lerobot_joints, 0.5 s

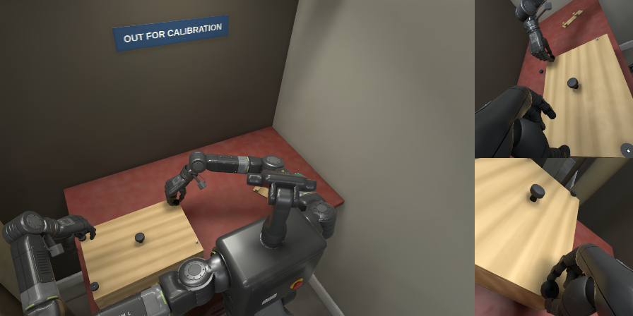R joints 77 9 -77 78 87 -62 -21, 469 120 960, 0 0 -100, 9 100 0, 10, tips 9 28 124, 20 63 125, 7 45 70, -10 43 61, -21 41 56. L joints 82 93 -63 91 124 -91 -61, 337 479 1102, 0 0 -100, -41 91 0, 28, tips 15 -17 124, 15 -77 126, 7 -43 74, -10 -40 66, -22 -39 60. Torso joints 318. Base. Camera -318 369 2026, 59 -41 -69, -49 -87 9
{"right_j1.pos": 77.4, "right_j2.pos": 9.1, "right_j3.pos": -77.2, "right_j4.pos": 77.9, "right_j5.pos": 86.5, "right_j6.pos": -62.1, "right_j7.pos": -21.0, "right_grip.pos": 11, "right_thumb_x.pos": 8.5, "right_thumb_y.pos": 28.5, "right_thumb_z.pos": 124.2, "right_index_x.pos": 19.6, "right_index_y.pos": 62.9, "right_index_z.pos": 125.2, "right_middle_x.pos": 6.5, "right_middle_y.pos": 44.5, "right_middle_z.pos": 69.6, "right_ring_x.pos": -9.7, "right_ring_y.pos": 42.5, "right_ring_z.pos": 61.3, "right_little_x.pos": -21.4, "right_little_y.pos": 40.5, "right_little_z.pos": 55.6, "left_j1.pos": 82.1, "left_j2.pos": 92.8, "left_j3.pos": -63.0, "left_j4.pos": 91.4, "left_j5.pos": 124.3, "left_j6.pos": -91.2, "left_j7.pos": -61.1, "left_grip.pos": 29, "left_thumb_x.pos": 15.4, "left_thumb_y.pos": -17.1, "left_thumb_z.pos": 124.3, "left_index_x.pos": 14.6, "left_index_y.pos": -76.8, "left_index_z.pos": 125.5, "left_middle_x.pos": 6.5, "left_middle_y.pos": -43.3, "left_middle_z.pos": 74.0, "left_ring_x.pos": -9.6, "left_ring_y.pos": -40.2, "left_ring_z.pos": 65.7, "left_little_x.pos": -21.7, "left_little_y.pos": -38.8, "left_little_z.pos": 59.7, "t1.pos": 318.3, "forward.pos": 0.0, "left.pos": 0.0, "turn_left.pos": 0.0}

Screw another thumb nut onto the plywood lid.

{"right_j1.pos": 77.4, "right_j2.pos": 9.1, "right_j3.pos": -77.3, "right_j4.pos": 78.0, "right_j5.pos": 86.3, "right_j6.pos": -62.1, "right_j7.pos": -20.5, "right_grip.pos": 19, "right_thumb_x.pos": 16.9, "right_thumb_y.pos": 23.4, "right_thumb_z.pos": 124.1, "right_index_x.pos": 14.7, "right_index_y.pos": 68.4, "right_index_z.pos": 125.0, "right_middle_x.pos": 6.5, "right_middle_y.pos": 44.5, "right_middle_z.pos": 69.6, "right_ring_x.pos": -9.7, "right_ring_y.pos": 42.5, "right_ring_z.pos": 61.4, "right_little_x.pos": -20.8, "right_little_y.pos": 40.6, "right_little_z.pos": 54.8, "left_j1.pos": 82.1, "left_j2.pos": 92.8, "left_j3.pos": -63.0, "left_j4.pos": 91.4, "left_j5.pos": 124.3, "left_j6.pos": -91.2, "left_j7.pos": -61.1, "left_grip.pos": 29, "left_thumb_x.pos": 15.7, "left_thumb_y.pos": -17.4, "left_thumb_z.pos": 124.5, "left_index_x.pos": 14.6, "left_index_y.pos": -76.6, "left_index_z.pos": 125.6, "left_middle_x.pos": 6.5, "left_middle_y.pos": -43.2, "left_middle_z.pos": 73.7, "left_ring_x.pos": -9.7, "left_ring_y.pos": -40.3, "left_ring_z.pos": 65.8, "left_little_x.pos": -21.5, "left_little_y.pos": -38.8, "left_little_z.pos": 59.7, "t1.pos": 318.3, "forward.pos": -0.1, "left.pos": 0.1, "turn_left.pos": 0.0}
